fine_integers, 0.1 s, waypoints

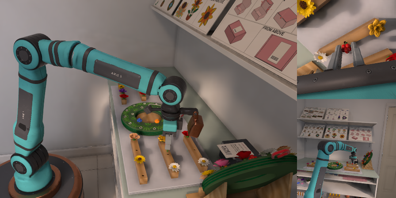R 726 -213 926, 0 0 -100, 9 100 0, 23. Base. Camera 629 -953 1499, 2 89 -46, 100 0 4
72594,-21324,92631,1403,31346,-37,2278,0,0,0

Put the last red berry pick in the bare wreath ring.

66321,-9322,95698,1321,31368,-60,1671,0,92,1
